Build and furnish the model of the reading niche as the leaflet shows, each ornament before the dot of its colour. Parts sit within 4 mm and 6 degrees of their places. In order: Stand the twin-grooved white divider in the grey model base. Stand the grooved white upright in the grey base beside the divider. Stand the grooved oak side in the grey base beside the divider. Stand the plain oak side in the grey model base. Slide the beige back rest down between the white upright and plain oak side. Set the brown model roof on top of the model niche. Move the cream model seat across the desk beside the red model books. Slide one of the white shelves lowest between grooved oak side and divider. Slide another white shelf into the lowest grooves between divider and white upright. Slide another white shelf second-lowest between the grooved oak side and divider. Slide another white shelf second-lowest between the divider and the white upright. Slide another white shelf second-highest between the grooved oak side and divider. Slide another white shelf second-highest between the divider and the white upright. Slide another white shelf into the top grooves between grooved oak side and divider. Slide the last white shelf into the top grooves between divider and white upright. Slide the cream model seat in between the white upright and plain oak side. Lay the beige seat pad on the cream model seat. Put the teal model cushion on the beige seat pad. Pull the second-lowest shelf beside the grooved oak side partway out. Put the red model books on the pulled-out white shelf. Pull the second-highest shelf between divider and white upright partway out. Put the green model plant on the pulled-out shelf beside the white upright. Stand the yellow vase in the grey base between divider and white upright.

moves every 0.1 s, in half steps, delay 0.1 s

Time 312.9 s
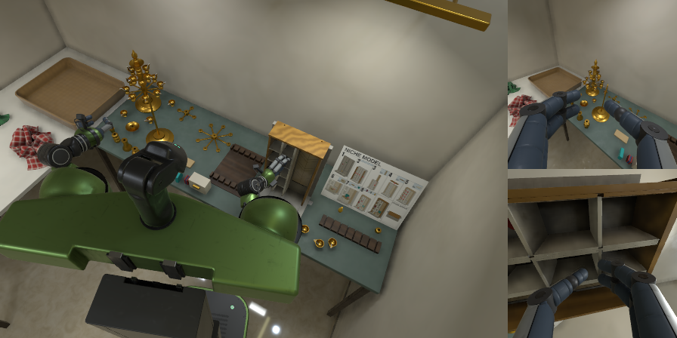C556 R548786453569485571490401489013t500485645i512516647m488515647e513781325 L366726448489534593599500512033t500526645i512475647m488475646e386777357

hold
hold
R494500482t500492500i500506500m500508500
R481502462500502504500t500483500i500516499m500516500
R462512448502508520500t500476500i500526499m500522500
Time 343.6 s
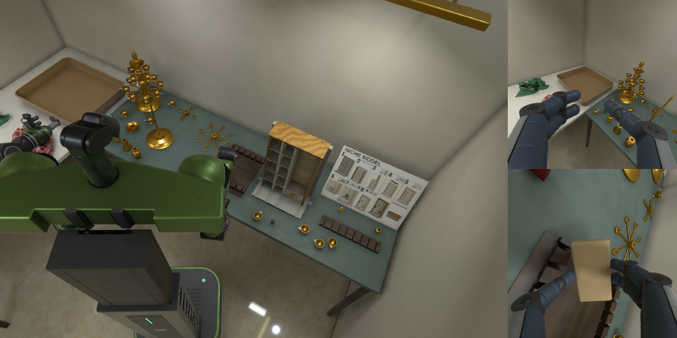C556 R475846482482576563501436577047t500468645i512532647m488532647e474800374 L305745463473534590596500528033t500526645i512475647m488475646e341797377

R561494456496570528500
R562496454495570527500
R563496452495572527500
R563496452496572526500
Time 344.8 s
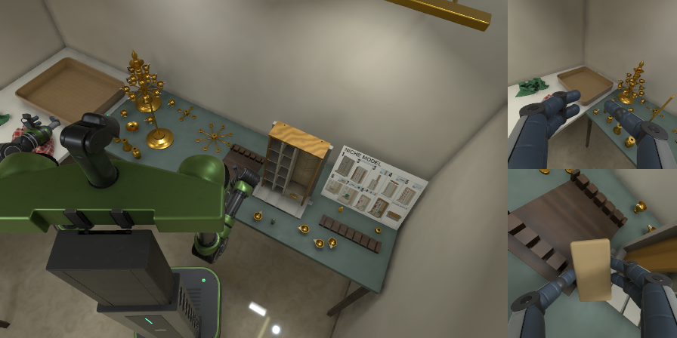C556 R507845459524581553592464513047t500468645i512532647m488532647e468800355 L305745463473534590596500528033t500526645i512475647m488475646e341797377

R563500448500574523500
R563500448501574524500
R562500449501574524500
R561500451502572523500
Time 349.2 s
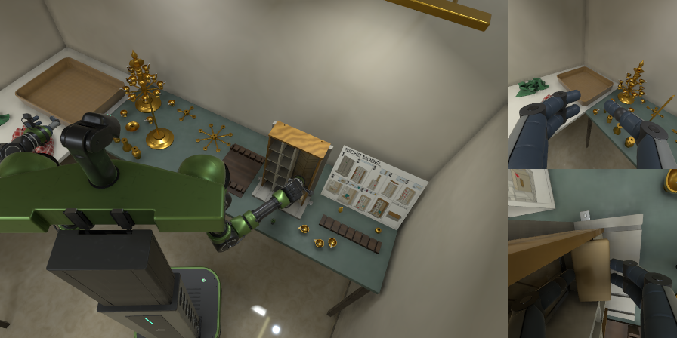C556 R569841447513596525454528416047t500467645i512531646m488531646e483800369 L305745463473534590596500528033t500526645i512475647m488475646e341797377

hold
R501500498
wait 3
Rt500507499i500495499m500495499
R499498497t500501500i500499500m500499500
Rt500498500i500501500m500502500
R498496496t500497500i500503500m500503500
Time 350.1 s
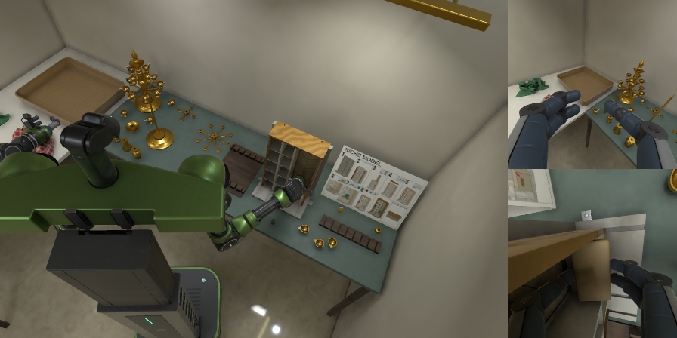C556 R569841447513596525454529416049t500466646i512532646m488532646e483800369 L305745463473534590596500528033t500526645i512475647m488475646e341797377

Rt500496500i500504500m500504500
R498494496503500499500t500496500i500505500m500504500
R496494495510500495500
R495492492522500488500m500502500
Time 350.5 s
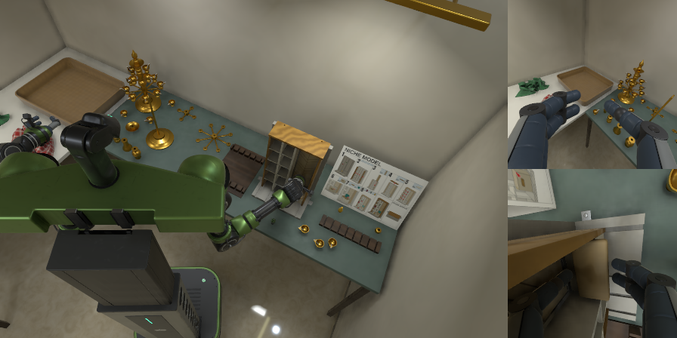C556 R569841447513596526454529416057t500462646i512536646m488536646e483800369 L305745463473534590596500528033t500526645i512475647m488475646e341797377

R492488490539500479500
R491484487550500472500m500501500
R491482485557502470500
R492484483558502468500
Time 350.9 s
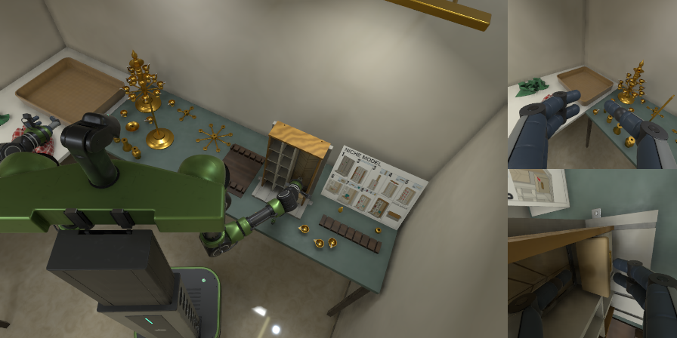C556 R568839446523586546459551424059t500461646i512538646m488537646e475801364 L305745463473534590596500528033t500526645i512475647m488475646e341797377

R497486489550504472500
R504490498537504478500
R511494509523502486500
R513496517511502493500
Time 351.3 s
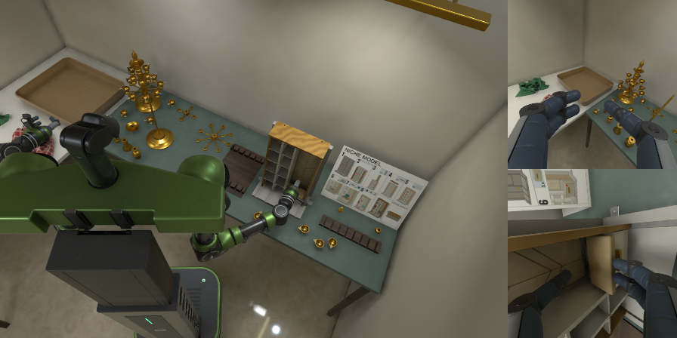C556 R568836446536566566468575442059t500461646i512538646m488538646e467801359 L305745463473534590596500528033t500526645i512475647m488475646e341797377

R513498520
R511498516
hold
hold
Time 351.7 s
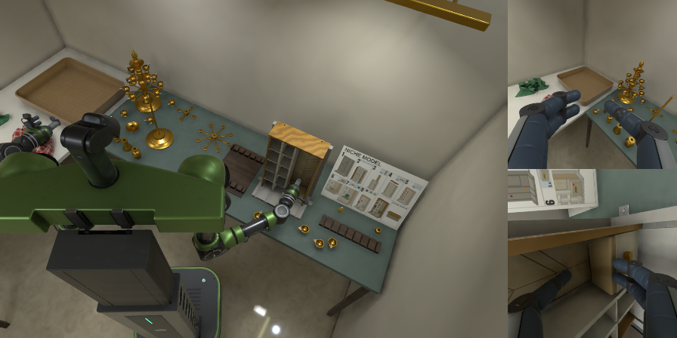C556 R570836449537564567469577444059t500461646i512538646m488538646e468801360 L305745463473534590596500528033t500526645i512475647m488475646e341797377

R495496492
R490496482
R483494471
R482492465
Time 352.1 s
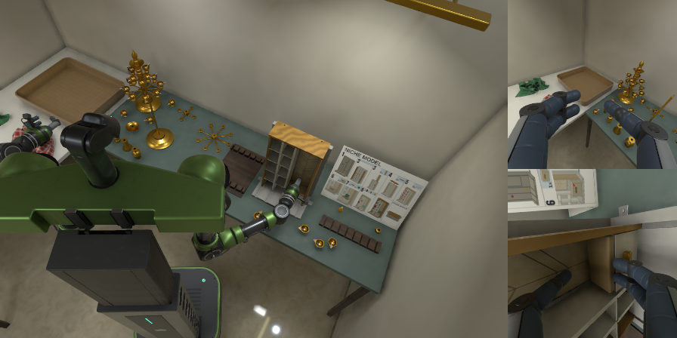C556 R569835447537564567469577444059t500461646i512538646m488538646e467801359 L305745463473534590596500528033t500526645i512475647m488475646e341797377

R484492469
R490494478
R494496487
hold
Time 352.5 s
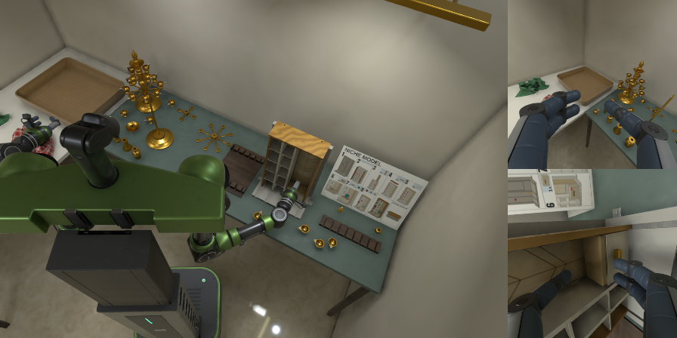C556 R566834443537564568469577444059t500461646i512538646m488538646e464800358 L305745463473534590596500528033t500526645i512475647m488475646e341797377

L501498498
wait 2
Rt500508500i500493500m500493500
Rt500512500i500488500m500488500
Rt500512500i500488500m500488500
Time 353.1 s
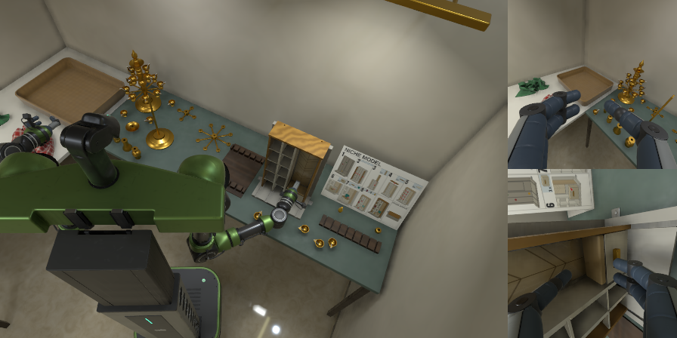C556 R566834443537564568469577444054t500464646i512535646m488535646e463800358 L305745463473534590596500528033t500526645i512475647m488475646e340797377

Rt500503499i500498500m500498500
Rt500507498i500495499m500495499
Rt500501500i500499500m500499500
Rt500506499i500495499m500495499
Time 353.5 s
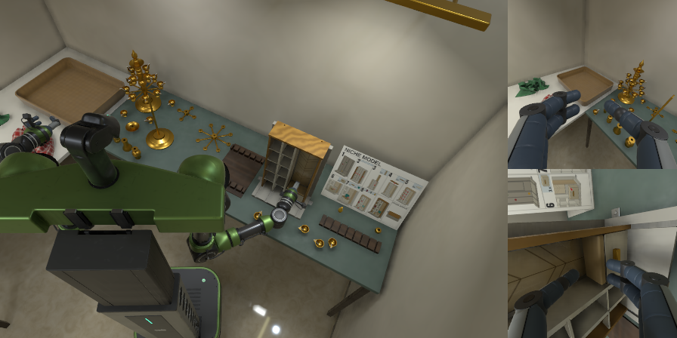C556 R566834443537564568469577444036t500474645i512527646m488527646e463800358 L305745463473534590596500528033t500526645i512475647m488475646e340797377

Rt500509498i500493499m500493499
Rt500500501i500500501m500500501
Rt500497501i500501501m500501501
Ri500502501 L506506501498502499500
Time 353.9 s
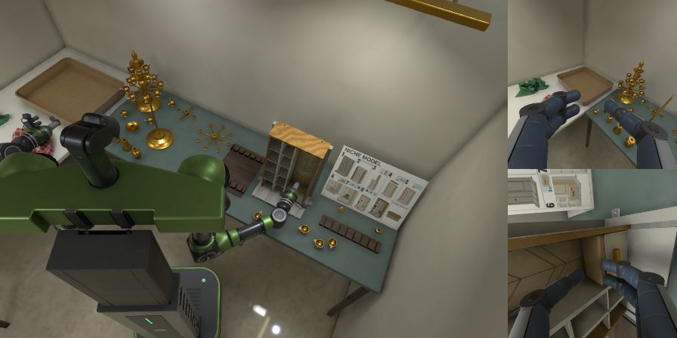C556 R566834443537564568469577444030t500477645i512524646m488524646e463800358 L305745463473534590596500528033t500526645i512475647m488475646e340797377

L516522508494506499500
L531544519486512496500
L550568529478520493500
L565584536472524492500
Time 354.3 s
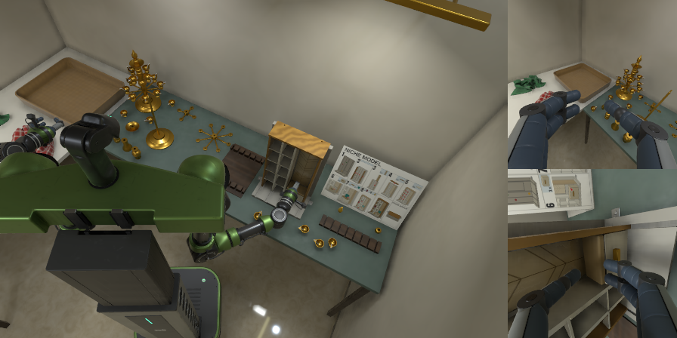C556 R566834443537564568469577444033t500475645i512524647m488524647e463800358 L309751466479541589597500523033t500526645i512475647m488475646e342797377

L578594537468526491500
L588596534467524493500
L596594527465522495500
L602590519467520496500
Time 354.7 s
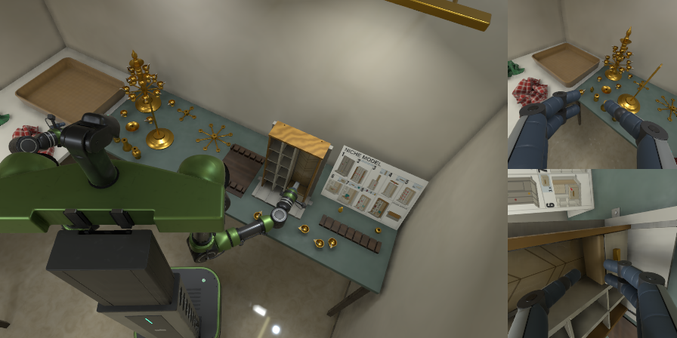C556 R566834443537564567469577444033t500475645i512524647m488524647e463800358 L321765472491555583599499511033t500526645i512475647m488475646e345797378

L605588514467520496500
L608584509468518499500
L612584506468516499500
L614582503467516500500
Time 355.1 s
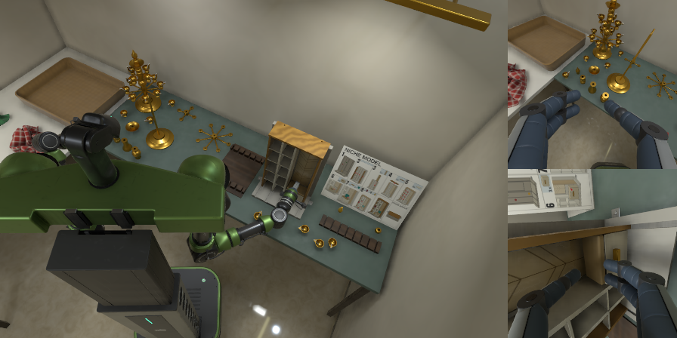C556 R566834443537564567469577444033t500475645i512524647m488524647e463800358 L341782475501571570600499500033t500526645i512475647m488475646e352799377

L613582500467516500500
L613582500468516501500
L612584502468516499500
L610584505468516499500
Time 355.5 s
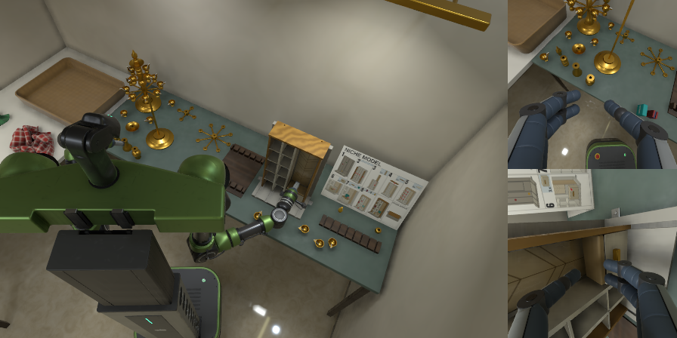C556 R566834443537564567469577444033t500475645i512524647m488524647e463800358 L358795475506582557600498492033t500526645i512475647m488475646e356799377

L607586506468518499500
L606588507467518500500
L606588507465520499500
L608586509465520499500
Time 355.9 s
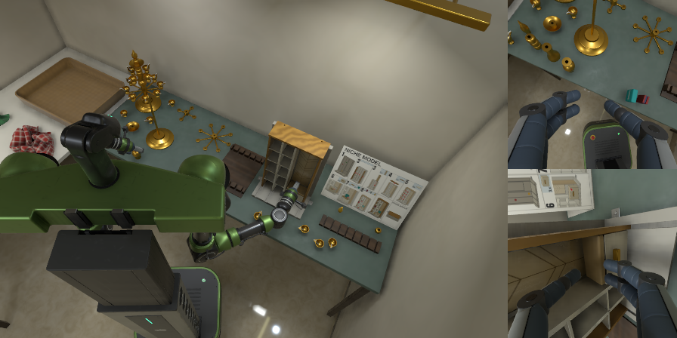C556 R566834443537564567469577444033t500475645i512524647m488524647e463800358 L376810476511591540598496483033t500526645i512475647m488475646e359798379

L611584508465520499500
L612582506465518499500
L614580506464518501500
L613578505466516502500
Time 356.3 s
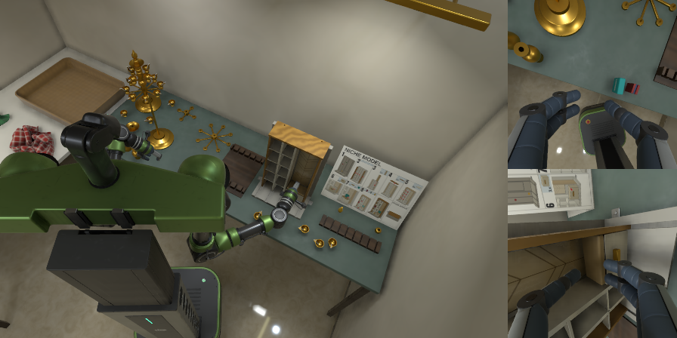C556 R566834443537564567469577444033t500475645i512524647m488524647e463800358 L394824478514597519596491474033t500526645i512475647m488475646e363796388

L609576502468516501500
L594570500473514502500
L572562498480510502500
L547548496487506501500
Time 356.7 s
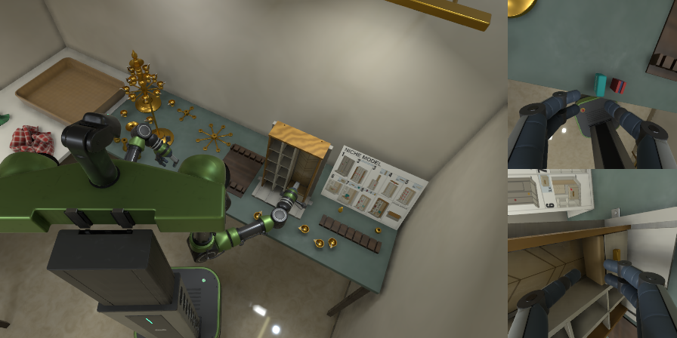C556 R566834443537564567469577444033t500475645i512524647m488524647e463800358 L413838478513599498593487467033t500526645i512475647m488475646e370791401

R498498496 L524532496
L509516496
L501508498
hold
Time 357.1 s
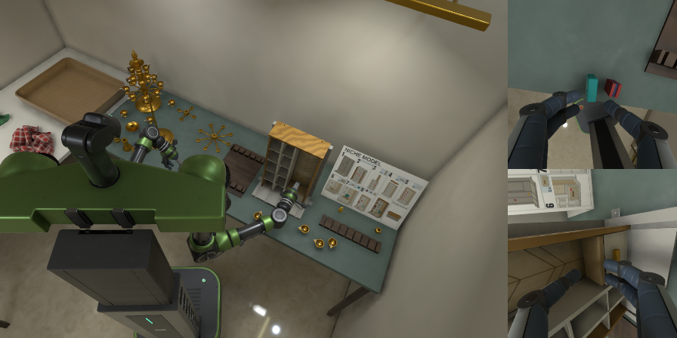C556 R566834442537564568469577444033t500475645i512524647m488524647e463800358 L416842478513599495593487466033t500526645i512475647m488475646e372790402

hold
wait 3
L497498498
R497496498 L495498497
hold
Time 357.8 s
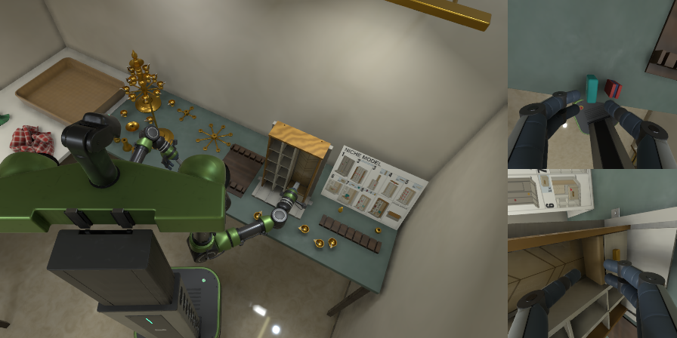C556 R566834442537564568469577444033t500475645i512524647m488524647e463800358 L416843478513599495593487466033t500526645i512475647m488475646e372790402

hold
hold
L499516497
L502536497
L503556495
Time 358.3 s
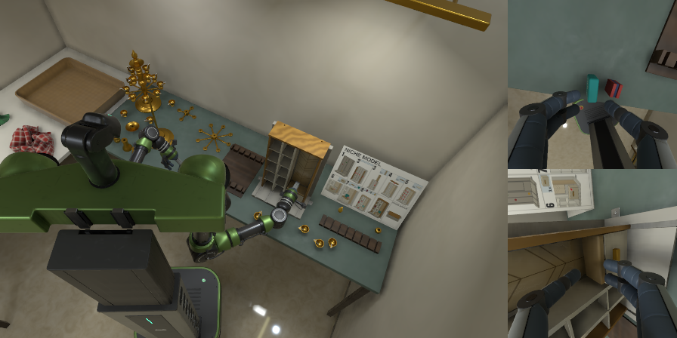C556 R566834442537564568469577444033t500475645i512524647m488524647e463800358 L416843478513599496593487466033t500526645i512475647m488475646e372790402

L505562496499500497500
L505558496
L505548496
L503534495
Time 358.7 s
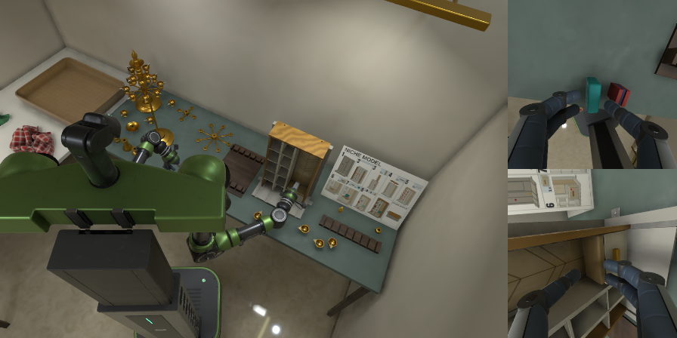C556 R566834442537564568469577444033t500475645i512524647m488524647e463800358 L417853477514599495593486466033t500526645i512475647m488475646e372789403

L502520497
L499510497
hold
L498502499
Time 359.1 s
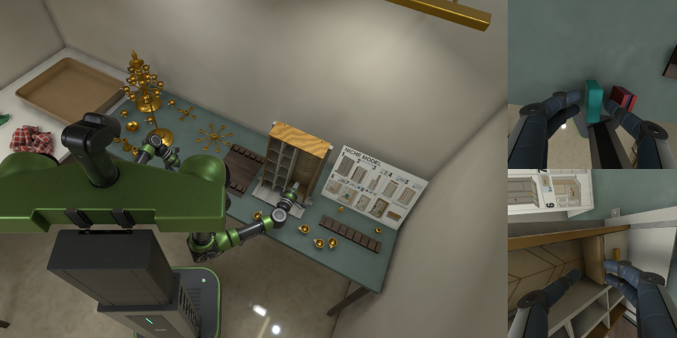C556 R566834442537564568469577444033t500475645i512524647m488524647e463800358 L418857477514599495593485466033t500526645i512475647m488475646e372789403

hold
hold
hold
L499498497t500497500i500505500m500504500
Lt500496500m500505500
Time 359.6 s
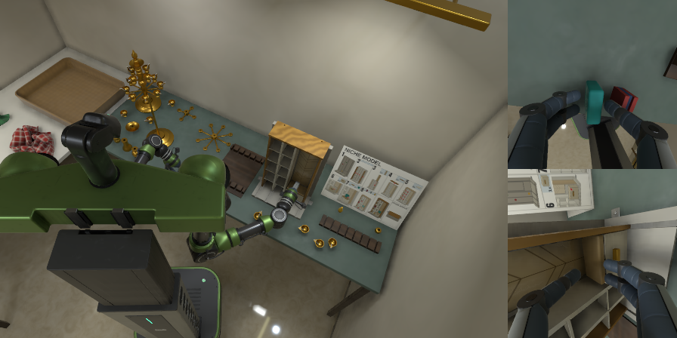C556 R566834442537564568469577444033t500475645i512524647m488524647e463800358 L418858477514599495593485466033t500525645i512475647m488475646e372789403

Lt500496500i500505500
Lt500496500i500505500m500505500
Lt500496500i500505500m500505500
Lt500496500i500505500m500505500
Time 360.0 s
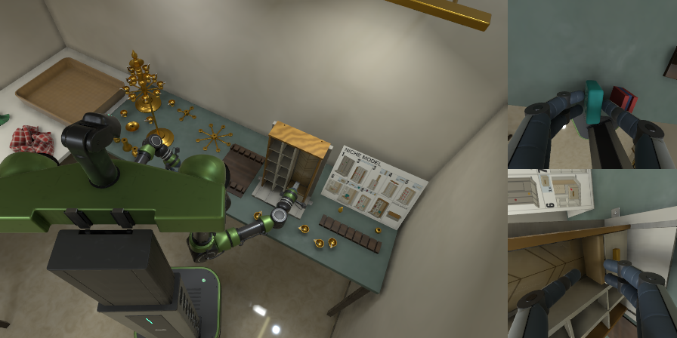C556 R566834442537564568469577444033t500475645i512524647m488524647e463800358 L418858477514599495593485466022t500520645i512482647m488481646e372789403

Lt500496500i500506500m500505500
Lt500501500i500506500m500505500
Lt500499499i500502499m500501499
Lt500495498i500503498m500503499
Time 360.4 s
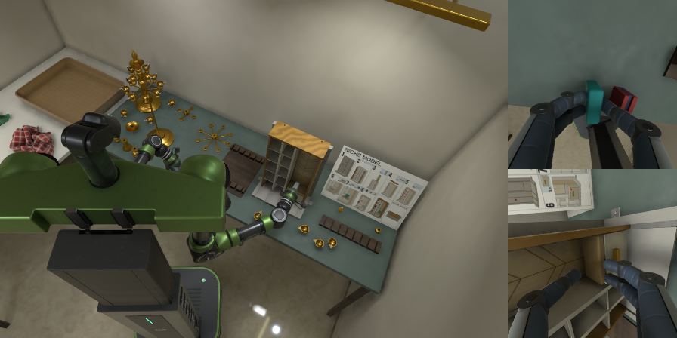C556 R566834442537564568469577444033t500475645i512524647m488524647e463800358 L418858477514599495593485466018t500520646i512485647m488485647e372789403

Lt500490497i500504498m500503498
Lt500490497i500506498m500505498
R499494497 L498496499
R499478497504496498500 L498482499t500493498i500507497m500506498
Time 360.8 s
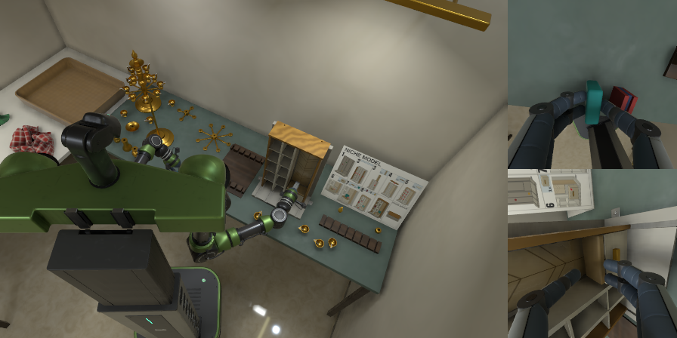C556 R566834442537564568469577444033t500475645i512524647m488524647e463800358 L418858477514599495593485466016t500517645i512484647m488484646e372789403

R501454498507494493500 L498464499500498500500
R502420497510490487500 L496442500500494500500
R500392496513486482500 L492428502500484500500
R495372492514484481500 L484424507501466498500
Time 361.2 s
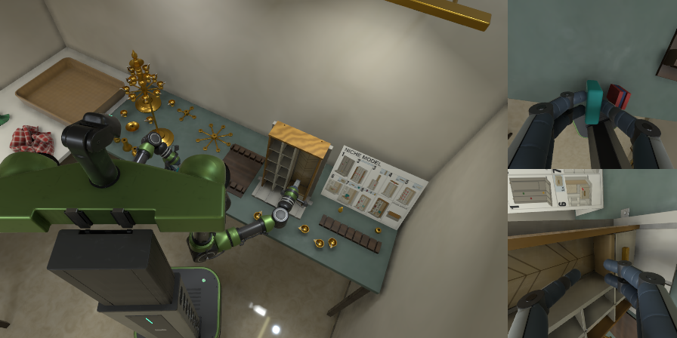C556 R567824442537559572476581446033t500475645i512524647m488524647e463800358 L417850478514599496594485469016t500517645i512485646m488484646e372790402

R492364490518482478500 L478428512502446497500
R484362488518482478500 L473426516503434495500
R479362485517484477500 L469422519504428493500
R471364482517486477500 L469420519504428493500
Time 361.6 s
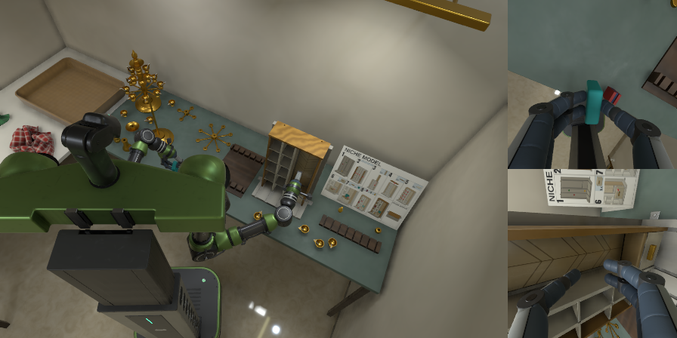C556 R565801441536547581491588453033t500475645i512524647m488524647e463800359 L414838480516599502599484501016t500517645i512485646m488484646e369794395

R467366482517488477500 L471426517503432492500
R460368482518490476500 L475436513503442492500
R456368484518492476500 L482450510503454495500
R454370490518492476500 L489466507502470497500
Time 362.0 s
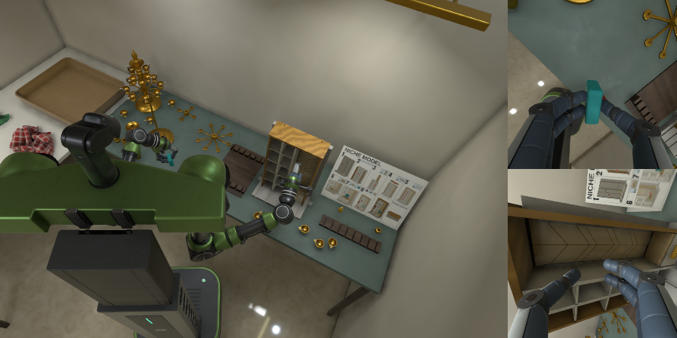C556 R559779438536535587505592461033t500475645i512524647m488524647e461800359 L409827483518598510592480535016t500517645i512485646m488484646e367796389

R453370499519494474500 L493480503503482499500
R458370514519494474500
R463372529519496474500 L498496499
R471374543520496475500
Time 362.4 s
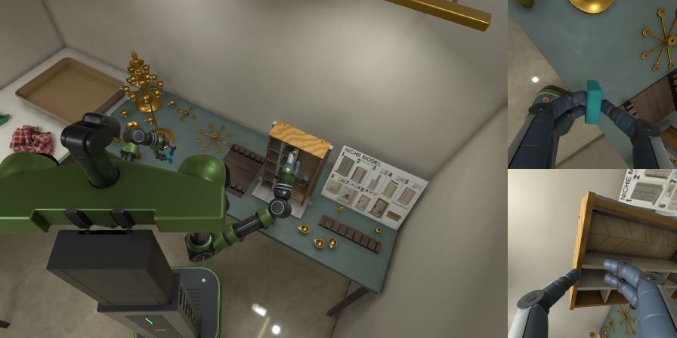C556 R553760440537522590518593469033t500475645i512524647m488524647e461800358 L409825484518598512588479542016t500517645i512485646m488484646e367796388

R478378554520496475500
R482380562520498475500
R485382569520498475500
R485382569519498477500
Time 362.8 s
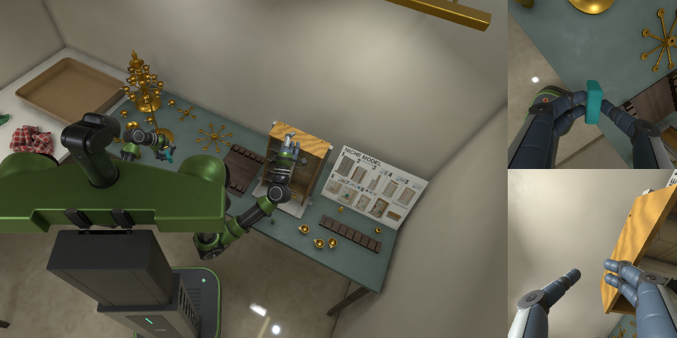C556 R549740449538507592532593480033t500475645i512524647m488524647e469801361 L409825484517598512588479542016t500517645i512485646m488484646e367796388

R485382569519498477500
R485384566518500478500
R484390563517500480500
R486406553515500483500
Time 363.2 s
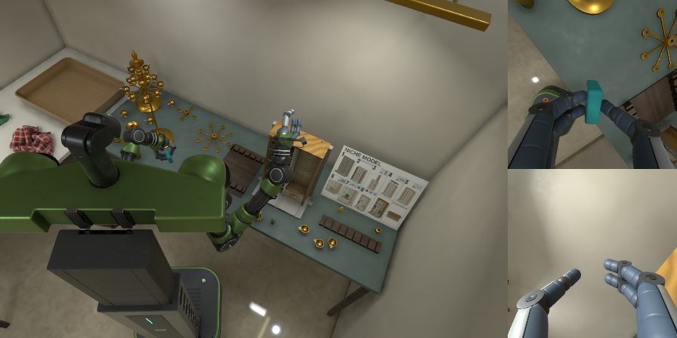C556 R547721461537493593544589489033t500475645i512524647m488524647e482800369 L409825484517598512589479542016t500517645i512485646m488484646e367796388

R487424539513498487500
R491450525508498491500
R493470512
R495486504502500497500
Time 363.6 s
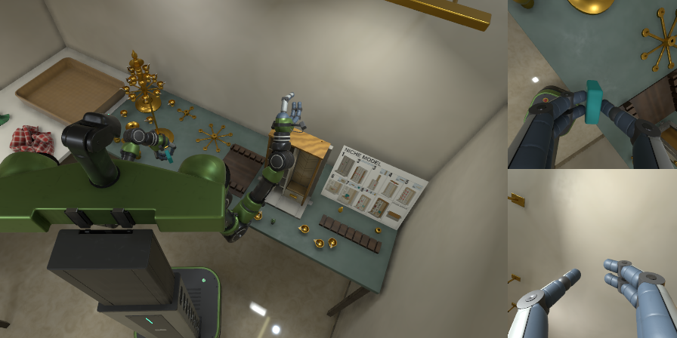C556 R546709468536485592550587495033t500475645i512524647m488524647e491797378 L409825484517598512589479542016t500517645i512485646m488484646e367796388

R496492500
hold
hold
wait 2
B498496499
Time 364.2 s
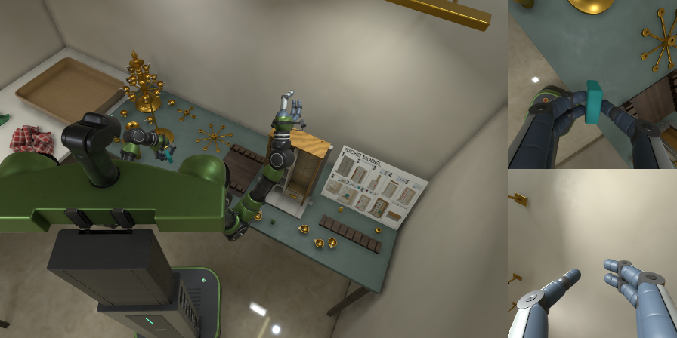C556 R545708468536484592551586496033t500475645i512524647m488524647e492797379 L409825484517598512589479542016t500517645i512485646m488484646e367796388

B496488497
B492478495
L505496496500500500500 B489470492
B486462490
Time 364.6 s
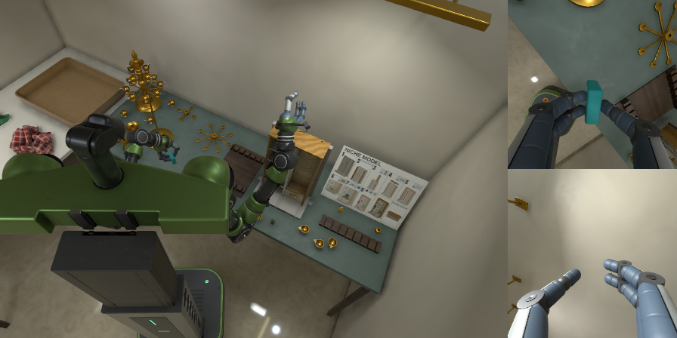C556 R554707464537484591551586495033t500475645i512524647m488524647e500797375 L418825482518598512589479540016t500517645i512485646m488484646e376796386

B483455488
B481449487
R502498497 B479445486
B478441485
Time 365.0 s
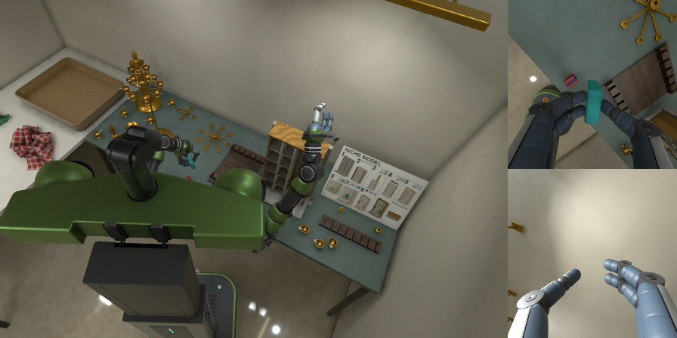C556 R581708451540484590551586493033t500475645i512524647m488524647e523797364 L445824474519598511590479537016t500517645i512485646m488484646e399796380

B477439484
B476437484
B476437484
L499498497 B477438484
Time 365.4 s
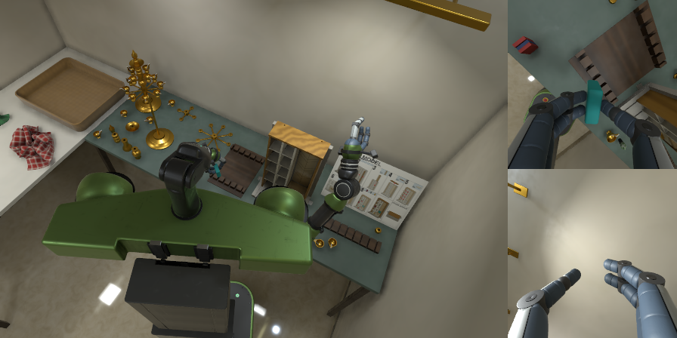C556 R613708433544484588550586491033t500475645i512524647m488524647e551797349 L478824462519598510592479533016t500517645i512485646m488484646e427796371

B478441485
B479445486
B481450487
Li500506498m500507497 B483456488
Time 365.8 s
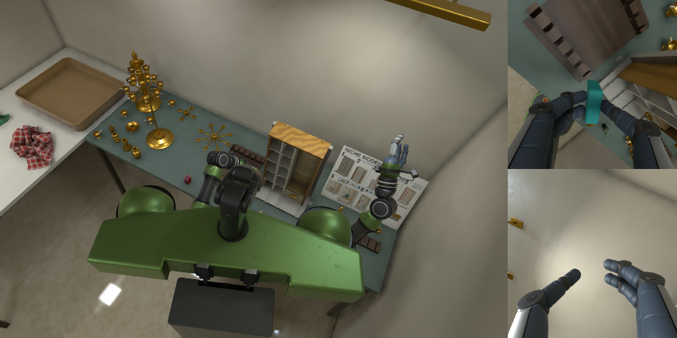C556 R639708418548484586550586489033t500475645i512524647m488524647e570797338 L505824452519598509593479529016t500517645i512485646m488484646e447796364

B486462490
B489470493
B492478495
B495487497
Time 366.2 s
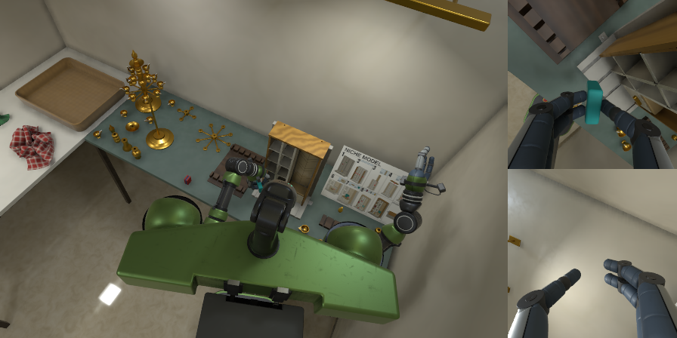C556 R657708405550484585549586488033t500475645i512524647m488524647e588797327 L524824444519598509594479526016t500518645i512485646m488485646e467796356

hold
hold
L499504497505510503500 B500500500
L507508493515522507500
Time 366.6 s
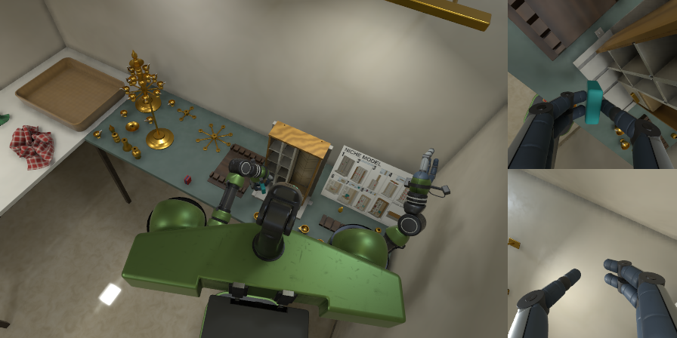C556 R657708405550484585550586487033t500475645i512524647m488524647e589797326 L525825444519598509594479525016t500518645i512485646m488485646e468796356

L520514487525538513500
L524518484533550518500
L526520485538558519500
L525520487539562520500
